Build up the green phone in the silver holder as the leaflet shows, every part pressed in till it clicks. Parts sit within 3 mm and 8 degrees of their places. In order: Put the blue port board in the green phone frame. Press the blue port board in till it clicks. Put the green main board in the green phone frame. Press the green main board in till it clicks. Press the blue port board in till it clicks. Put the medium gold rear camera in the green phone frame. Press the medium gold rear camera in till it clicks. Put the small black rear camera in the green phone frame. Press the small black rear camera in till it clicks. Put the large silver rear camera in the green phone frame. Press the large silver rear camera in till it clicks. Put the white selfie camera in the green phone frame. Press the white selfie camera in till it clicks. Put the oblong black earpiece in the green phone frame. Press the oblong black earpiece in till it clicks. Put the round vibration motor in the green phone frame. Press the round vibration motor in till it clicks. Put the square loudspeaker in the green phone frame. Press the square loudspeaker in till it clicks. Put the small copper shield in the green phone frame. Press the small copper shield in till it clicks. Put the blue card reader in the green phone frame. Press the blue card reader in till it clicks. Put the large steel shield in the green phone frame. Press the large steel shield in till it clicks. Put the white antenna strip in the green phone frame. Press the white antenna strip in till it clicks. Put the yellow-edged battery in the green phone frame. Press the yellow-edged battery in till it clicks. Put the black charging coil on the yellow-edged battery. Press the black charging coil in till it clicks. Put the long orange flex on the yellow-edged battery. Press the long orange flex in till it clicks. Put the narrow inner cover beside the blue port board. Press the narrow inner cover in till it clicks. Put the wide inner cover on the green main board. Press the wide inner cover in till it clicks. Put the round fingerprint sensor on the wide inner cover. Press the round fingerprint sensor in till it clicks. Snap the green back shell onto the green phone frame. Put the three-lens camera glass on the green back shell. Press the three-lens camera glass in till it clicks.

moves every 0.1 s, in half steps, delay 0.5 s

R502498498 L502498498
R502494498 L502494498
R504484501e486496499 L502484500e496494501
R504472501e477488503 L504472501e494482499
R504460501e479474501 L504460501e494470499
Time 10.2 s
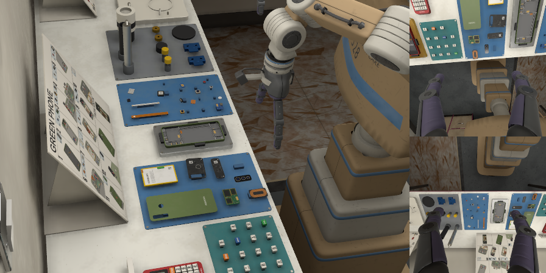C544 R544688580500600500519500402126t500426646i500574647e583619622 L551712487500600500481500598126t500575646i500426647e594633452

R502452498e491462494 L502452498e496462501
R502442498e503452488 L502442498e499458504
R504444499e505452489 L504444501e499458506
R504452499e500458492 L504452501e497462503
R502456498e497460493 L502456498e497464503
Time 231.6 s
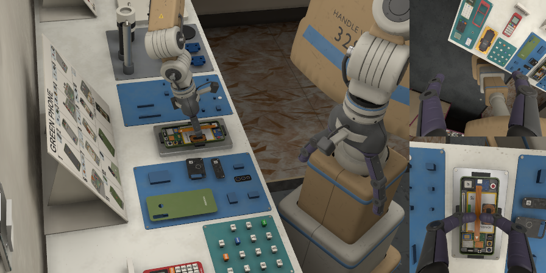C544 R513766533526596508525501403004t500489630i500510631e494659565 L567669404500600500430500572126t500575646i500426647e621595397

hold
R500504500502500500500e497502487
R500510500e496504481
R500510498
R502506500
R502502500
R502500500500500500500t500503499i500496498
Rt500501499i500498499
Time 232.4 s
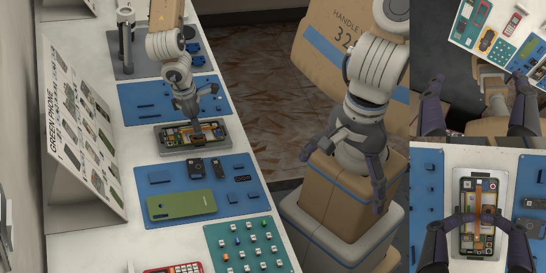C544 R513767533526596509525502403004t500489630i500510631e494659564 L568669404500600500430500572126t500575646i500426647e621595397

Rt500499500i500501500
Rt500496500i500503500
Ri500504500
hold
hold
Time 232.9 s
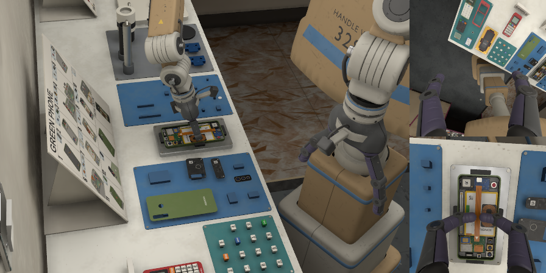C544 R513769533526596509525502403004t500490630i500510631e493660562 L568669404500600500430500572126t500575646i500426647e621595397

hold
hold
R504494501
R504490501
R502484500
R502480500t500506500i500495500
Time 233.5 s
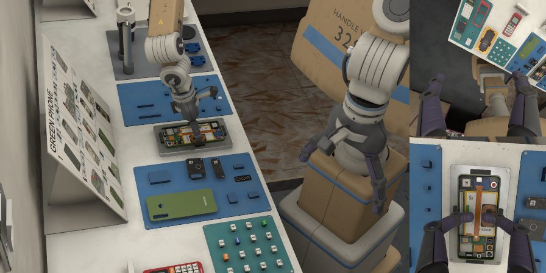C544 R513769533526596509525502403012t500486630i500514631e493660562 L568669404500600500430500572126t500575646i500426647e621595397

R504484501496500507500
R506492499492500517500t500506500i500495500
R506498499490500526500t500504500i500495500
R508498502488500528500t500504500i500495500
R506496501488500524500t500499499i500498499
R504496501492500519500t500502498i500495497
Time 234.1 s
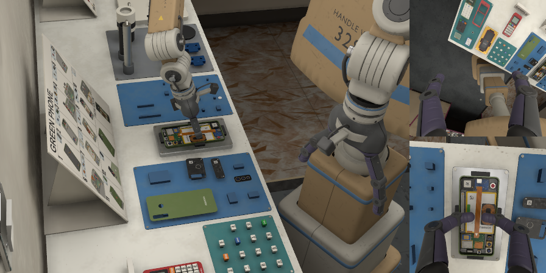C544 R513766533526596509525502403008t500488630i500512631e493659563 L568669404500600500430500572126t500575646i500426647e621595397

R502496498495500513500i500496497
R504496499496500507500t500504498i500494497
Rt500502499i500497499
R502498500
hold
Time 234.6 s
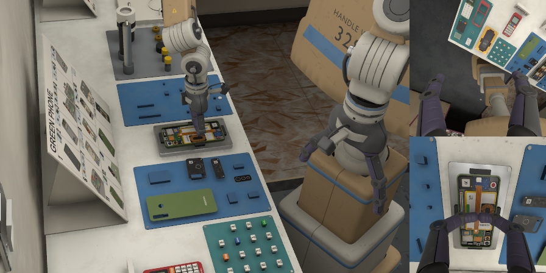C544 R513766533505600500525499403000t500492630i500507631e496658570 L568669405500600500430500572126t500575646i500426647e621595397

hold
hold
R502506500
R500514502t500501499
R502516502i500498498
R502512500
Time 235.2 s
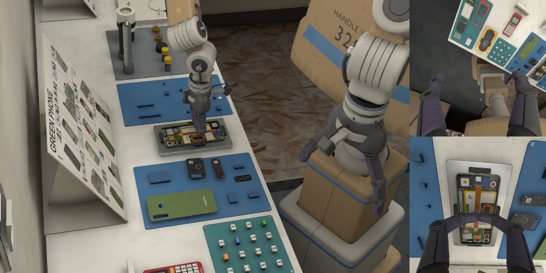C544 R513766533501600498526498403000t500493630i500506630e496658572 L568669404500600500430500572126t500575646i500426647e621595397

R502508500
R502508500t500502499i500496498
R502512500t500503499
R502514500i500495499
hold
hold
